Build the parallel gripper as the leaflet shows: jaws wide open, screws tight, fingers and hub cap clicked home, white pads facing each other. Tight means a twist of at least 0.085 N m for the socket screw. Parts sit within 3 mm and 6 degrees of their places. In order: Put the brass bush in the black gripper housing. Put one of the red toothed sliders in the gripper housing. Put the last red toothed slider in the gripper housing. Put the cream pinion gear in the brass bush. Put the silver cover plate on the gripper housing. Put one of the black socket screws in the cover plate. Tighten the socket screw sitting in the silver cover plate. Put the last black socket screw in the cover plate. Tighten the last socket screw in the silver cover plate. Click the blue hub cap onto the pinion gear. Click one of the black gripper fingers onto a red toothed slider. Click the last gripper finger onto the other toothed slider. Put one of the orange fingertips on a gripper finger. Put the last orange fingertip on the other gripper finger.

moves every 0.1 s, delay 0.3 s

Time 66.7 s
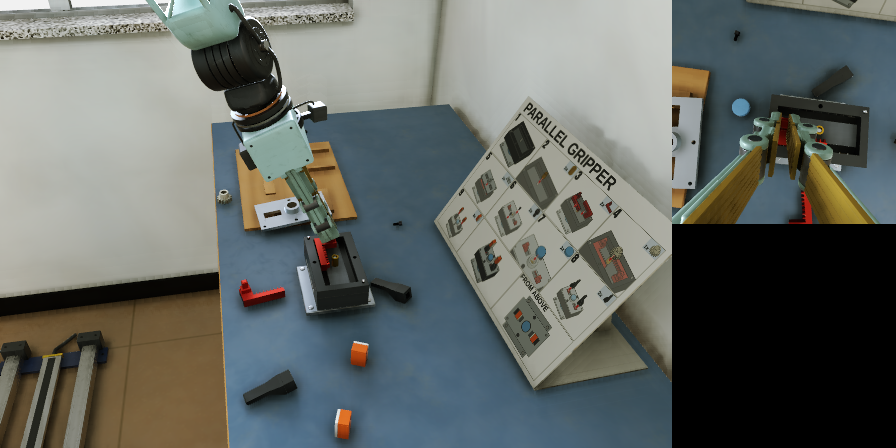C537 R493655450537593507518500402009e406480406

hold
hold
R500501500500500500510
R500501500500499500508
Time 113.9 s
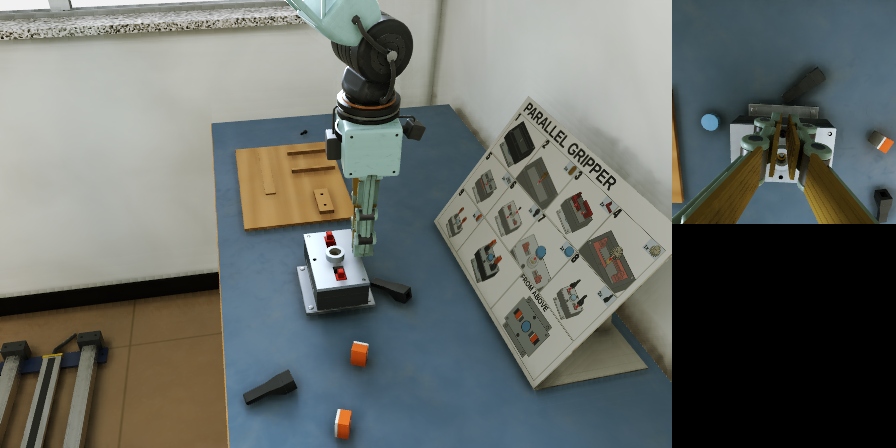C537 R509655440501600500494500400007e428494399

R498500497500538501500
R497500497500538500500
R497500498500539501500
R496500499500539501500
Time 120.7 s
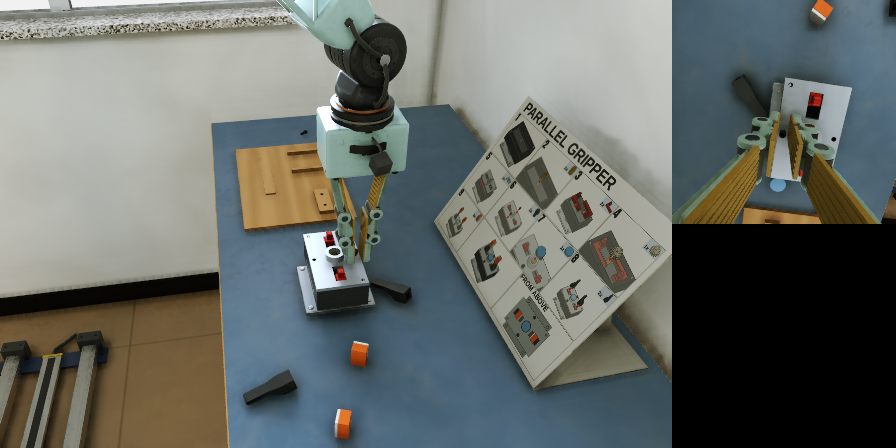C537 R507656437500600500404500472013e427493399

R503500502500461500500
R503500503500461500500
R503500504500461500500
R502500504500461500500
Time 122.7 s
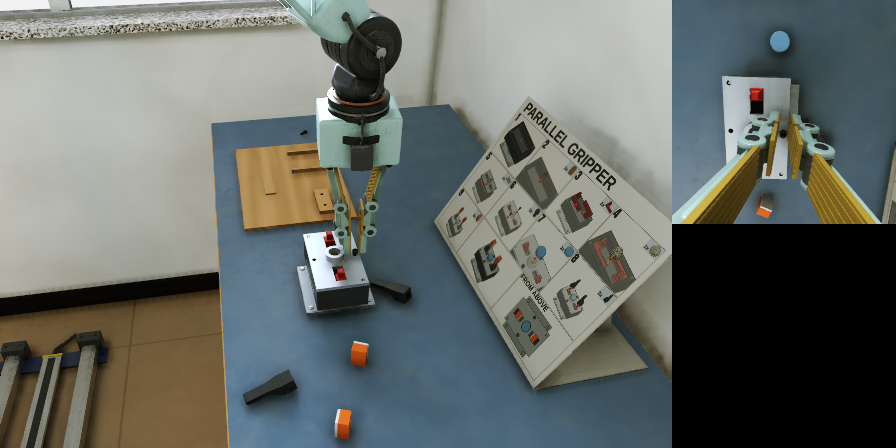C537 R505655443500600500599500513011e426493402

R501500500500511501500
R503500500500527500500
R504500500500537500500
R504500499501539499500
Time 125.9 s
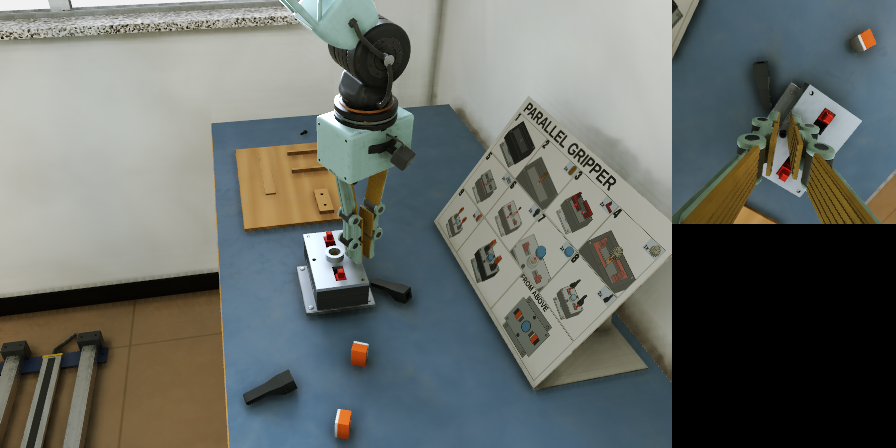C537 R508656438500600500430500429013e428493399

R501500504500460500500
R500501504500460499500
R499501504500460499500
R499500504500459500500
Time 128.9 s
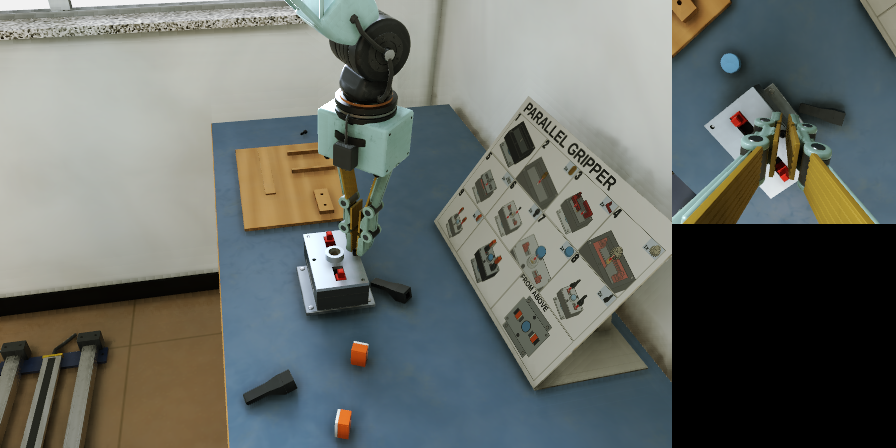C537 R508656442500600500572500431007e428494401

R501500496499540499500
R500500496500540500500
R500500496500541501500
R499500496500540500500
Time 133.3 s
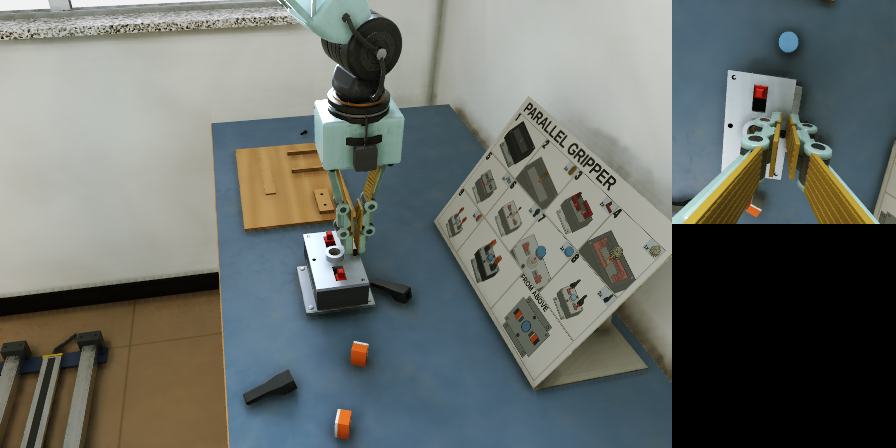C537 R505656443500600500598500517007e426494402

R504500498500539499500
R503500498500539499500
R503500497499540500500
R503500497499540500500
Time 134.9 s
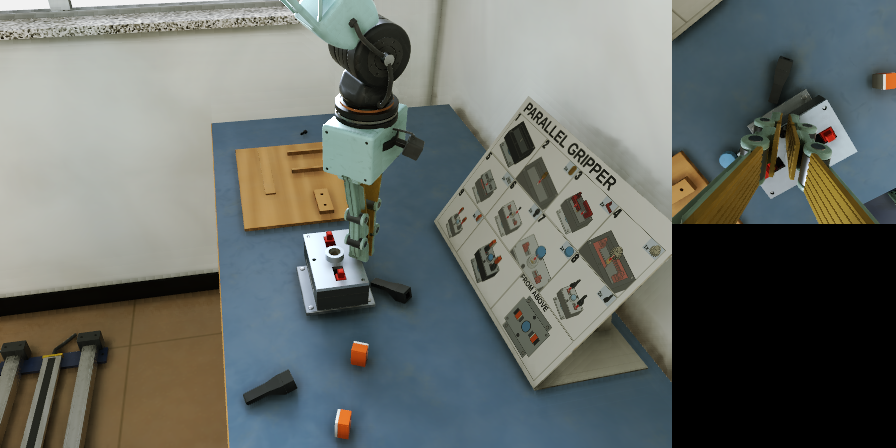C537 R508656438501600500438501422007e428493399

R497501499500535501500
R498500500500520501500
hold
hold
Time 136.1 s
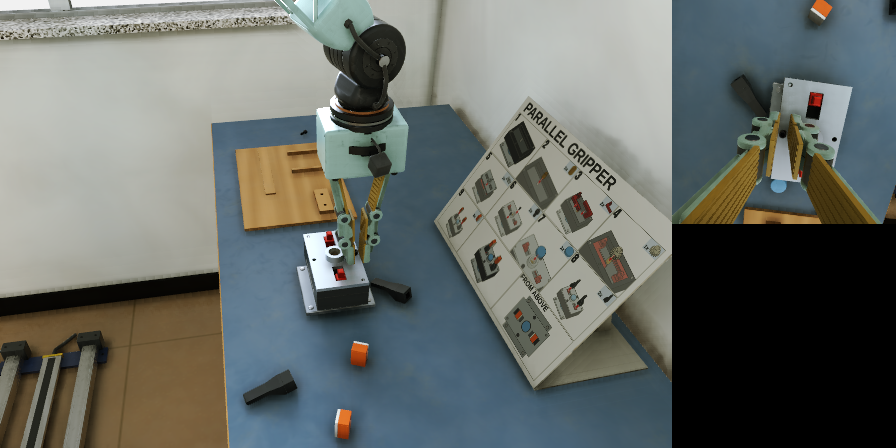C537 R506656437500600500402500481013e427493399

R503501502500461501500
R503501502500461500500
R503499503500461499500
R502500504500461500500
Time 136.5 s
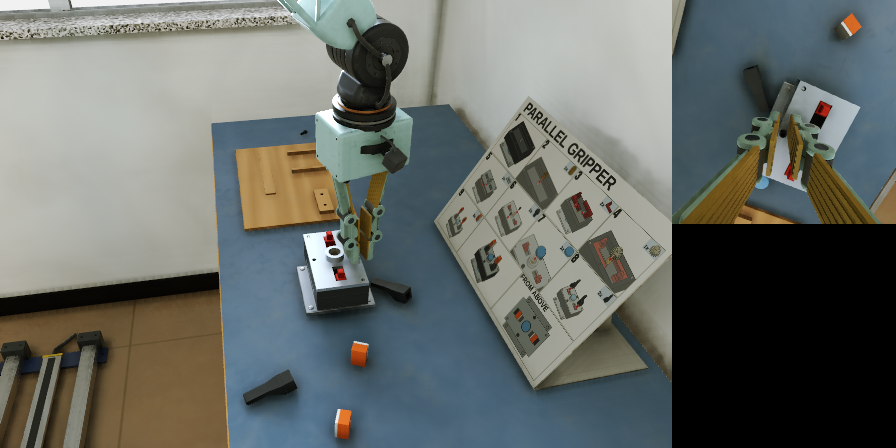C537 R508656438500600500418499442013e428494399

R501500504500461500500
R501500504500460500500
R500500504500460500500
R500501504500460500500
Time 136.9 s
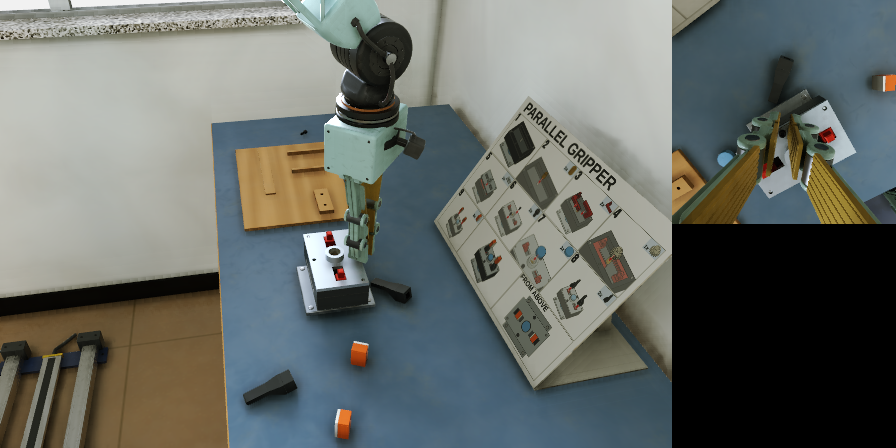C537 R509656439500600500466500406013e428494400

R499500504500460500500
R498500504500459500500
R498500504500459500500
R497500504500460500500
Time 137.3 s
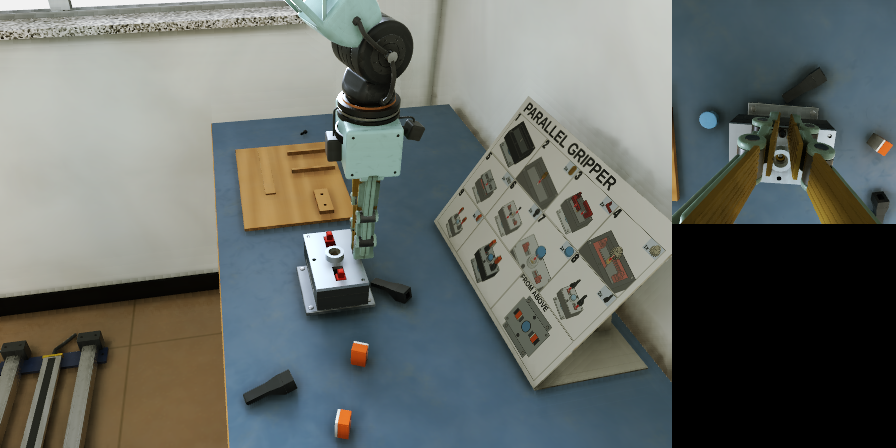C537 R509656441500600500528500404013e428495401

R497500503501460500500
R497500502500460500500
R496500501500461500500
R496500501500461500500
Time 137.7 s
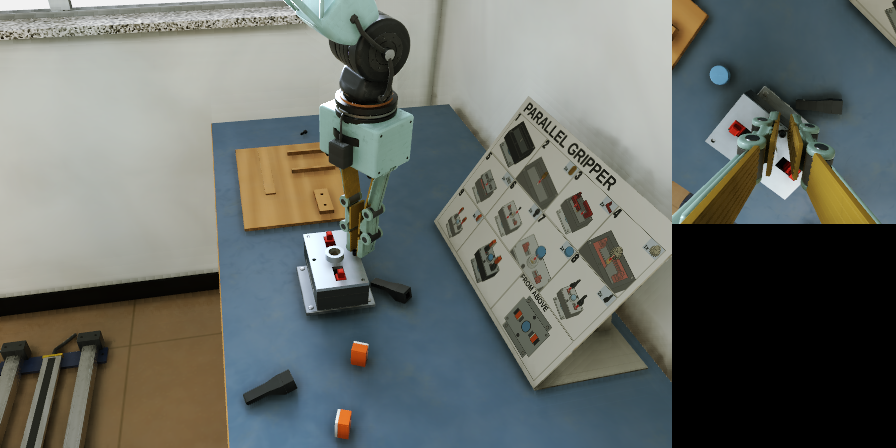C537 R508656443500600500579500439013e427494402

R496500500500461500500
R497500501500468500487
R498499500500483500500
hold
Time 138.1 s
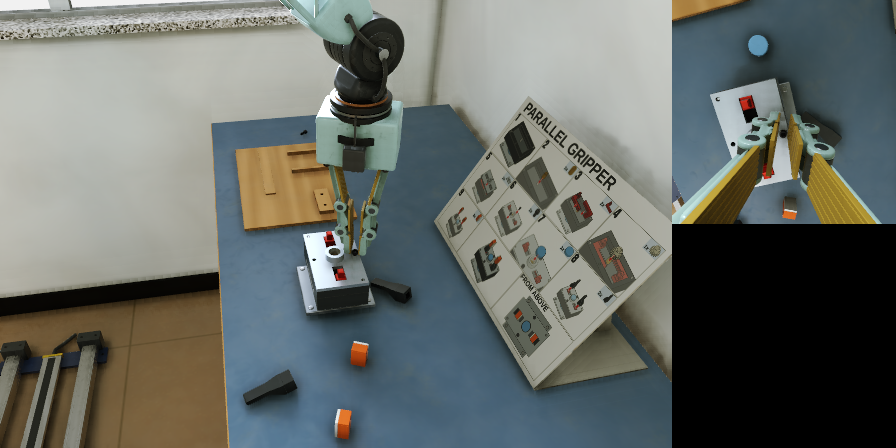C537 R506656443500600500600500496013e427494402

hold
hold
hold
R501500500500507500500
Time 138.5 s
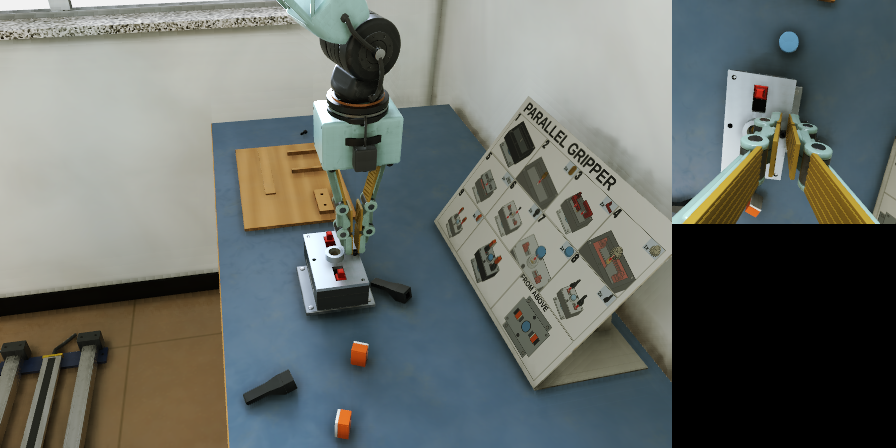C537 R505656443500600500598500519008e426493402

R503500500500522500500
R504500499500534500500
R504500499500538500500
R504500498500539499500
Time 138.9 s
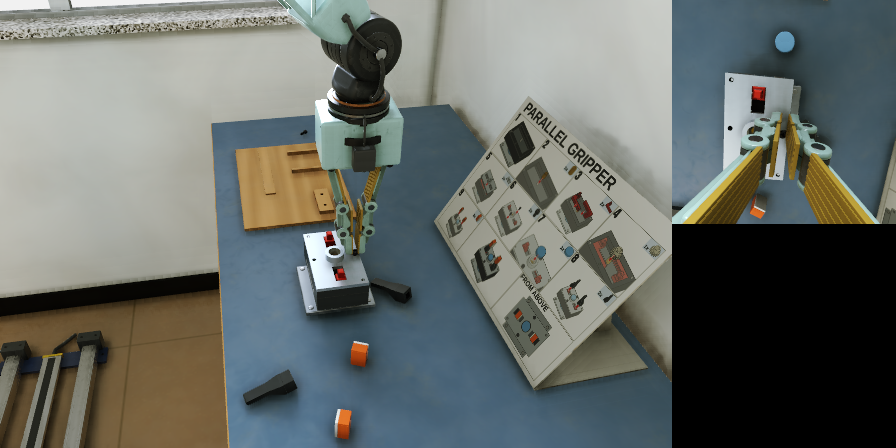C537 R506656443500600500600500503007e427494402

R503500498499540499500
R503500497499540499500
R503500497500540500500
R502500496500540500500
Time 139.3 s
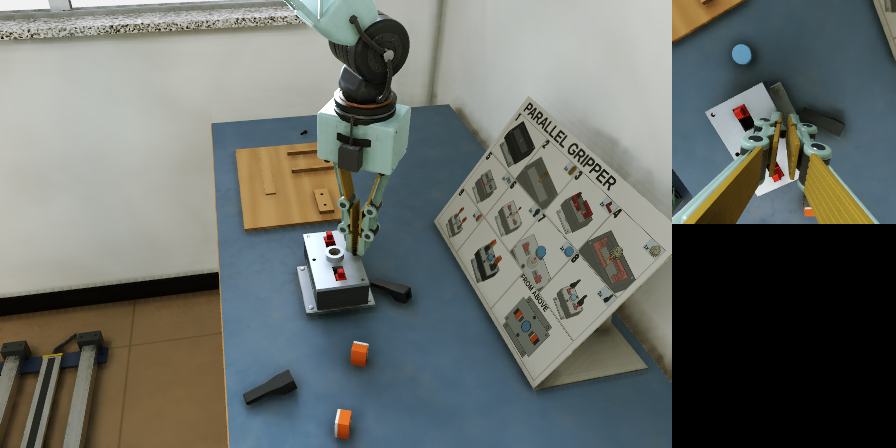C537 R507656443500600501588501452007e428494401

R501500496499541500500
R501500496499541500500
R500500496499540500500
R499500496499540500500
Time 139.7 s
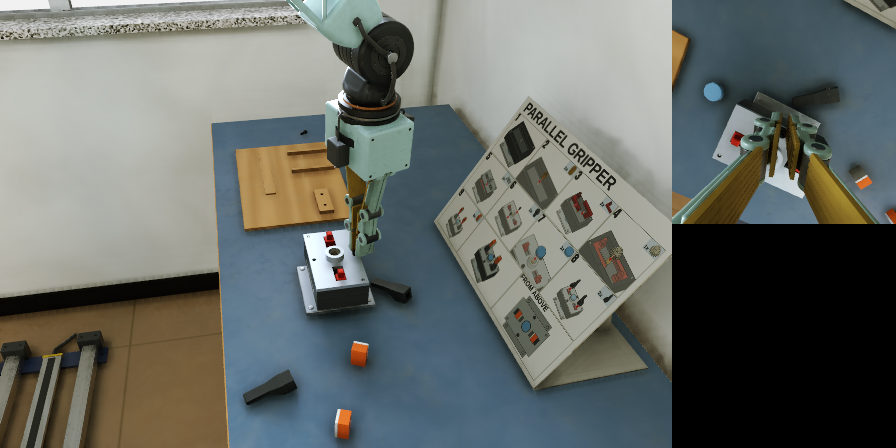C537 R509656441500600501535501406007e428495400

R499500496499540500500
R498500496500540501500
R498500496500539501500
R497500497499539501500
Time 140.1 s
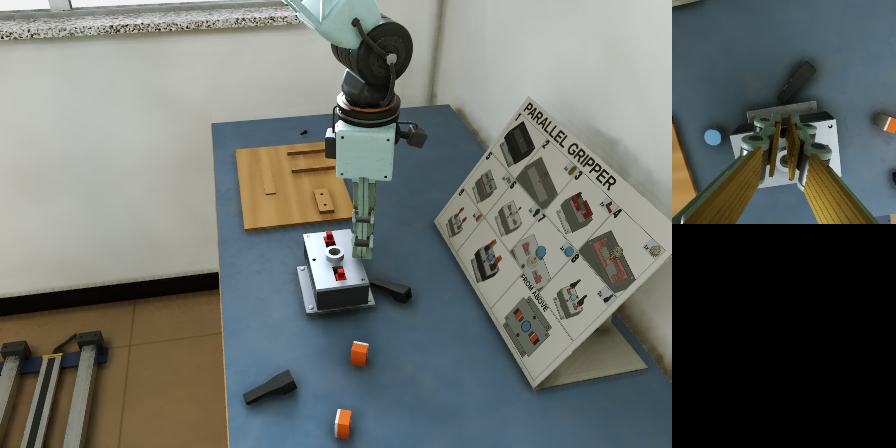C537 R509656439501600500473500404007e428494400

R497500498499539500500
R496500498500538500500
R496500499500538501500
R497500499500536502510
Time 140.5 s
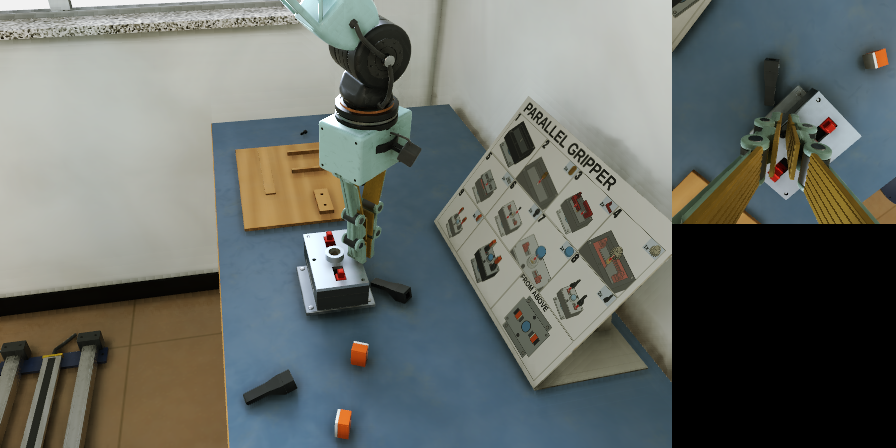C537 R508656438501600500422500437007e427493399

R498500500500522501505
hold
hold
R501501500500497501500
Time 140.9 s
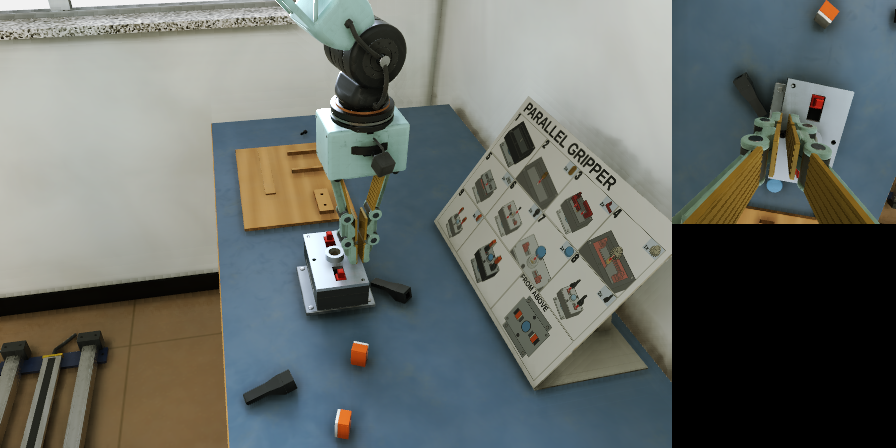C537 R506656437501600500402501481008e427492399

R502500500500483501500
R503500501500468500500
R503500502500462500500
R503500503500461500500
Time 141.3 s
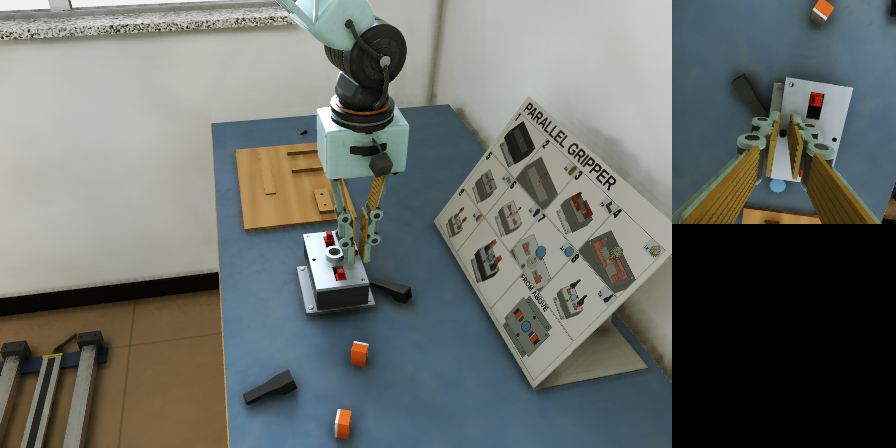C537 R507656437500600500404500470013e427493399

R503500503500461500500
R502500503500461500500
R502500503500461500500
R502500504500460500500
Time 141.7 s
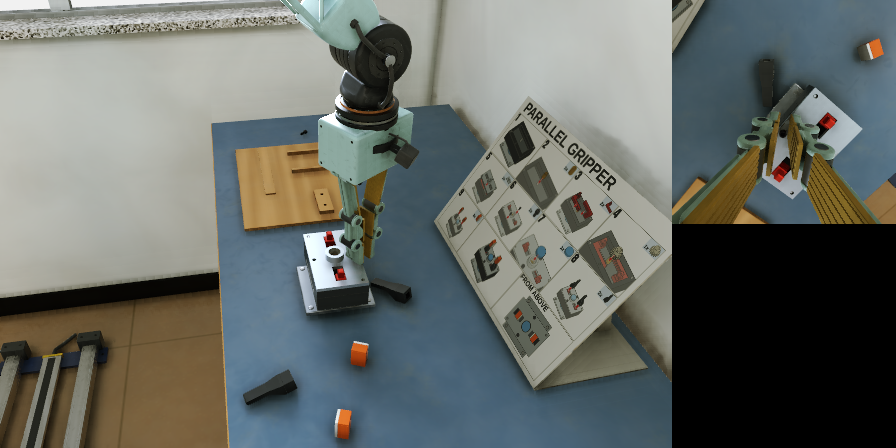C537 R508656438500600500438500422013e428494399

R501500504500460500500
R500501504500460500500
R499501504500459500500
R498500504500459500500
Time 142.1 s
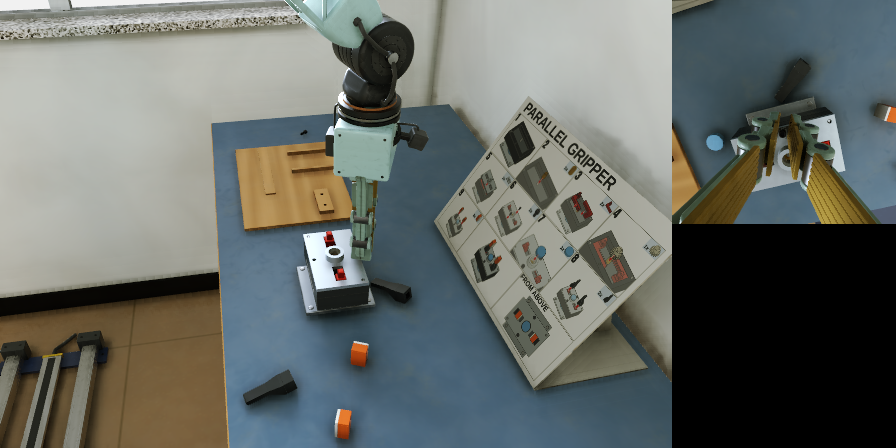C537 R509656440500600500487500401013e428494400

R498500504501460500500
R498500504501460500500
R497500503500459500500
R496500503500460500500
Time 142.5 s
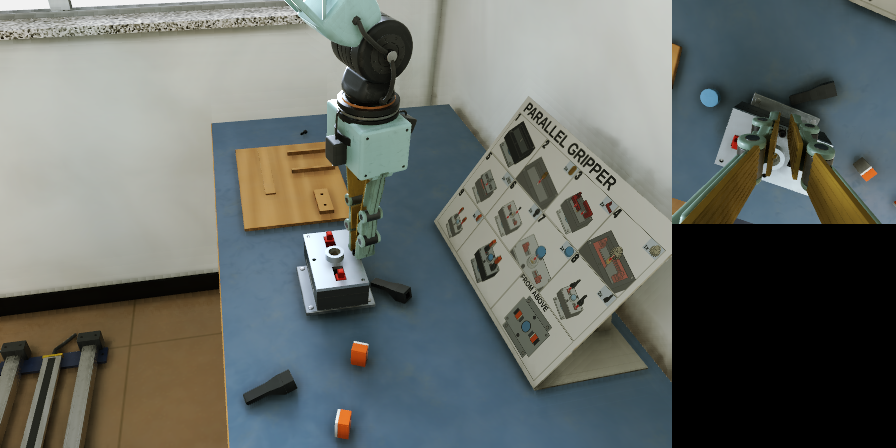C537 R508656441500600500549500413013e428495401

R496500502500461500500
R497500501500461500500
R496500501500461500500
R496500500500462500487
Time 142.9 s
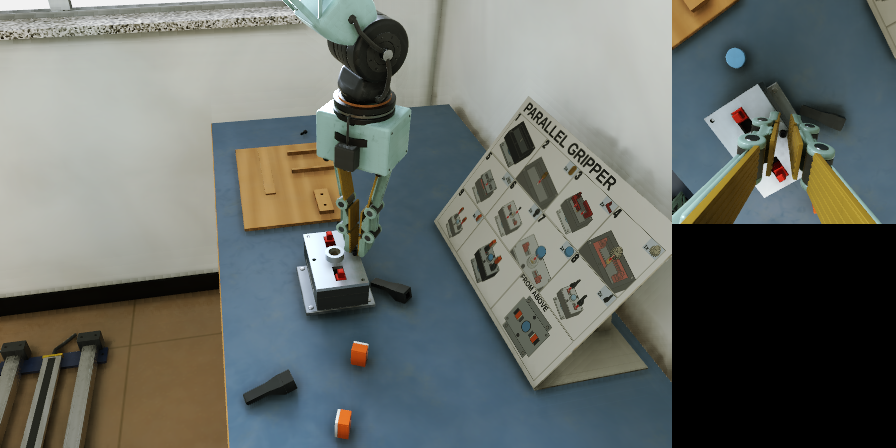C537 R507656443500600500594500465013e427494402

R497500500500473500500
hold
R500500500500499500500
hold
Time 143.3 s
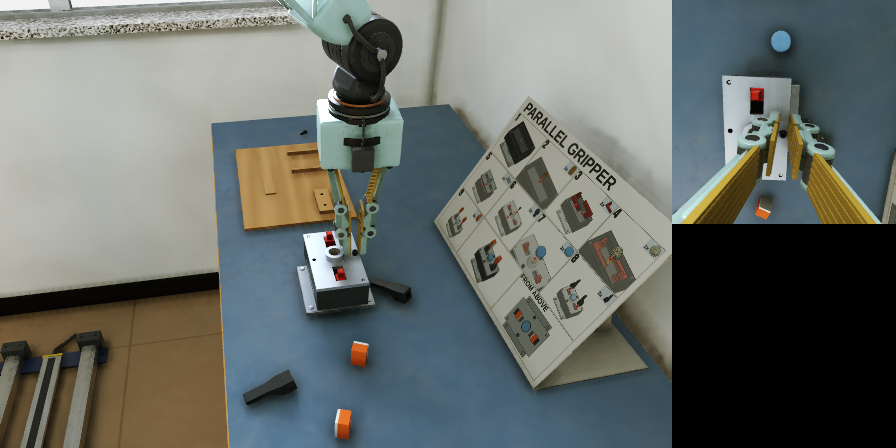C537 R505656443500600500598500518012e426494402

R500500500
hold
hold
R502500500500517500500
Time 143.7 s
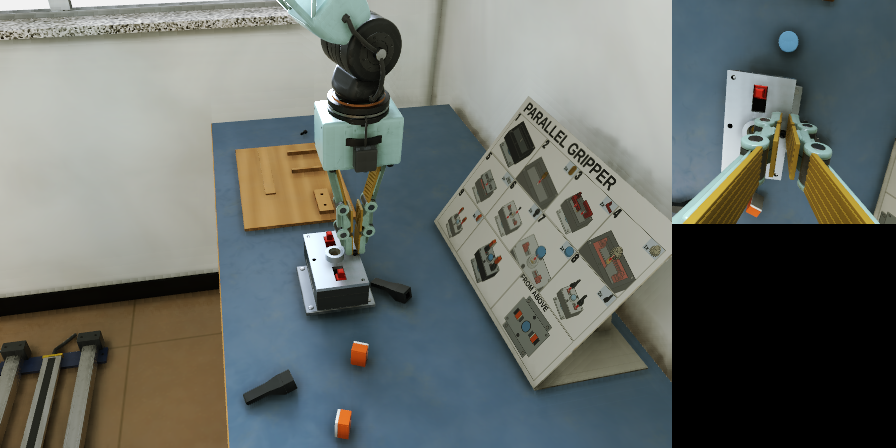C537 R505656443500600500598500519007e426494402

R504500500500534500500
R504500499500539500500
R504500499500538499500
R503500498500538498500
R503500498500540499500
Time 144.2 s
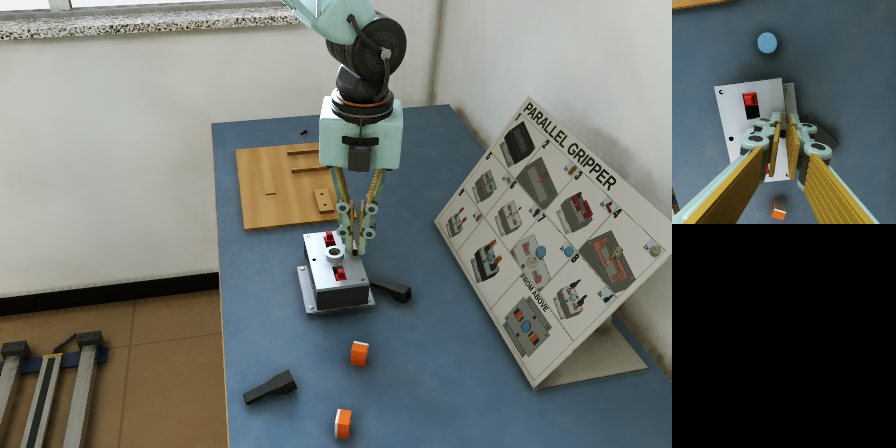C537 R507656443499600500597501477007e428495402

R503500497500541500500
R503500497500540500500
R502500496499540500500
R501500496499540500500
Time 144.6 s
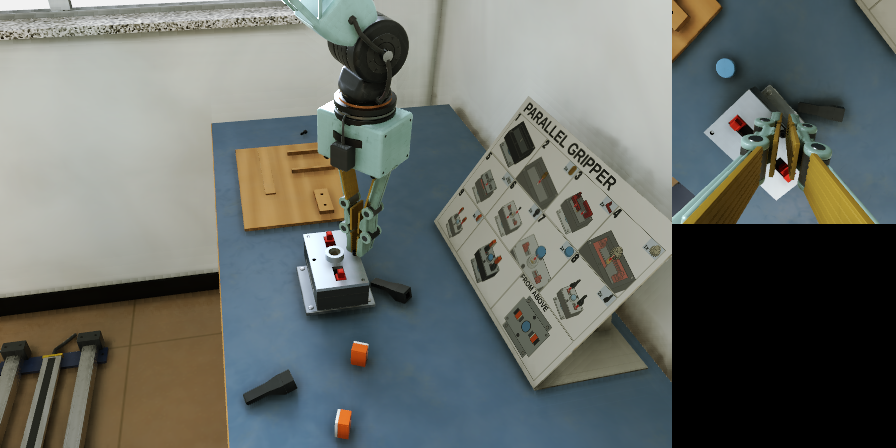C537 R508656442500600501566501425007e428495401

R501500496499540500500
R500500496499541500500
R499500496499541500500
R499500496500540500500
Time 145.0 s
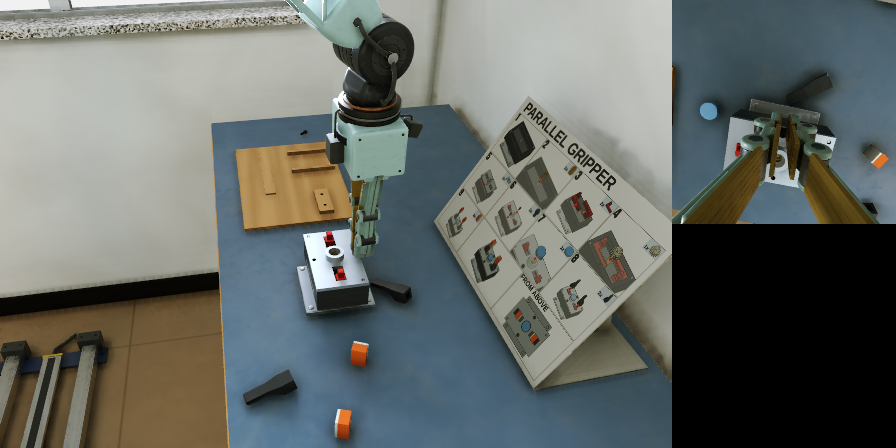C537 R509656440500600501509501400007e428495400

R498500496500539500500
R498500497499539501500
R497500497499539501500
R497500498500539501500
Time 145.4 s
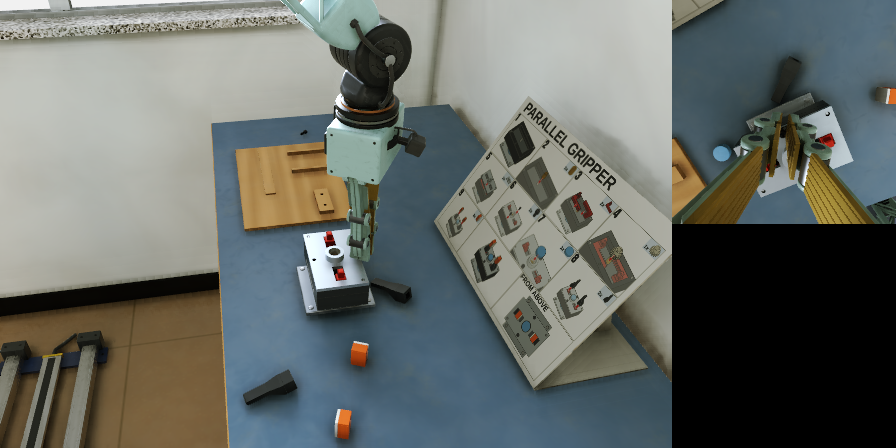C537 R508656438501600501449501414007e428493399

R496500498500539500500
R496500499500538501510
R497500499500526501505
R499501500
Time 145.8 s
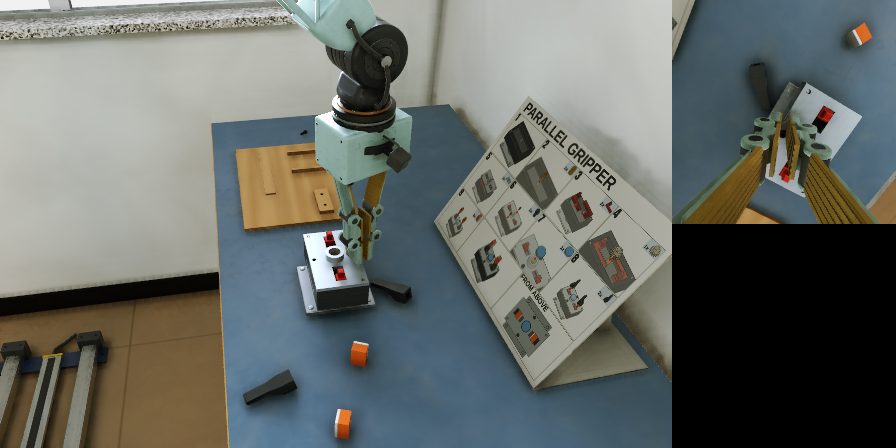C537 R507656437501600500409501459007e427493399

R501501501500490501500
R503500501500472501500
R504500501500462500500
R504500502500460500500
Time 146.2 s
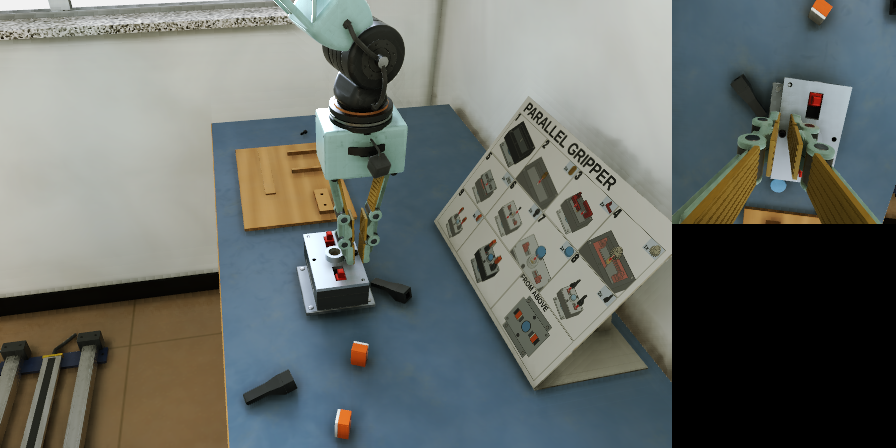C537 R506656437500600500403500474013e427493399

R503500503500461500500
R502500503500461500500
R502500503500461500500
R502500504500461500500
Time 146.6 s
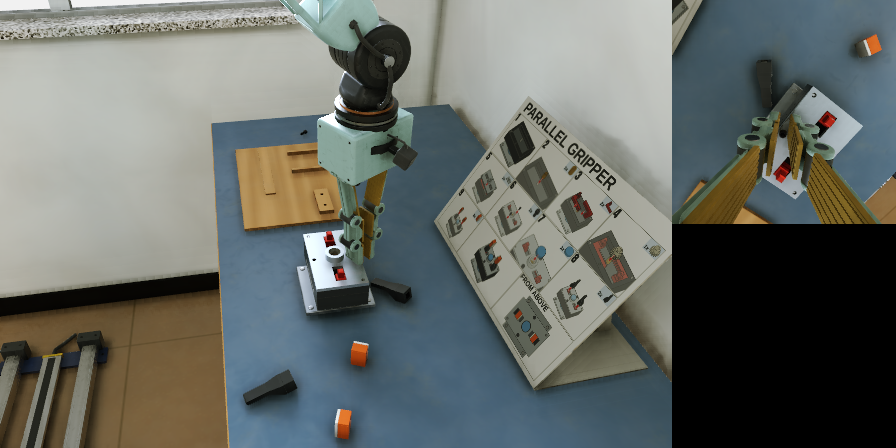C537 R508656438500600500434500424013e428494399

R501500504500460500500
R500500504500459499500
R500501504500460499500
R499500504500460500500
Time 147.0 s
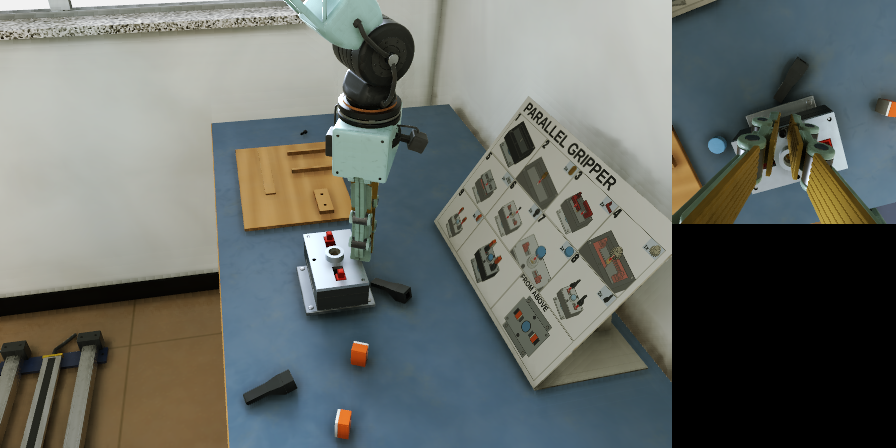C537 R509656440500600500490500400013e429495400

R498500504500459500500
R497500504500459500500
R497500504500460500500
R497500503500460500500
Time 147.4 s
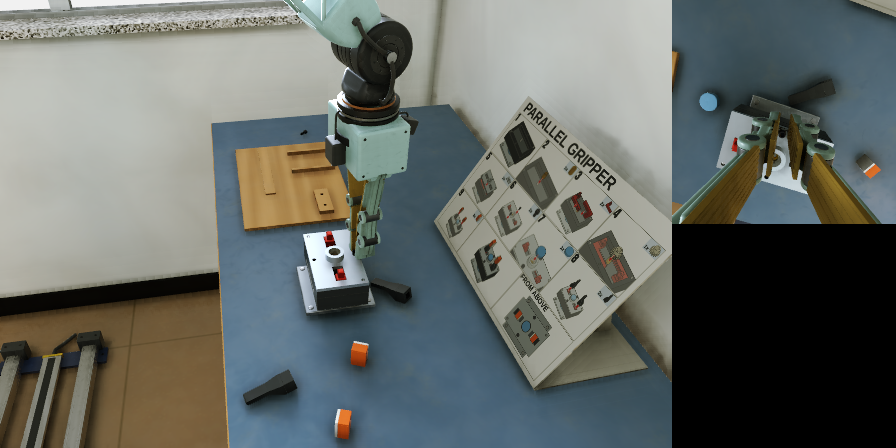C537 R508656441500600500551500414013e428495401

R496500502500460500500
R496500501500461500500
R497500501500462500500
R497500501500462500500
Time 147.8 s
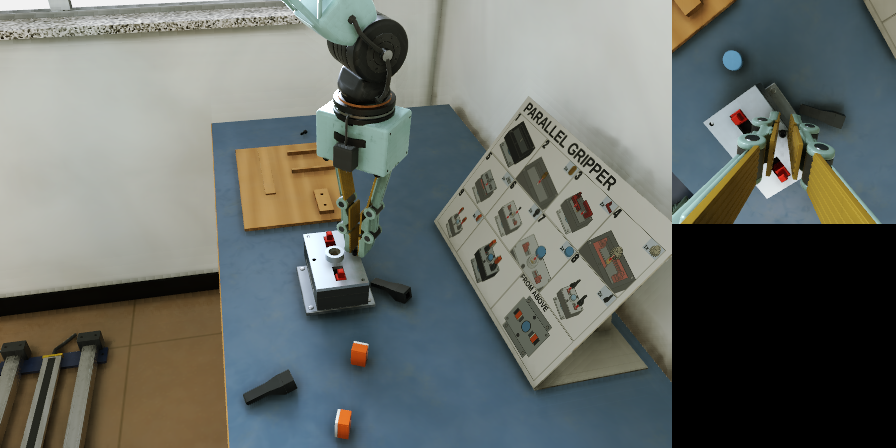C537 R507656443500600500592500461013e427494402

R497500500500469500487
R498499499500484500500
hold
R500500500
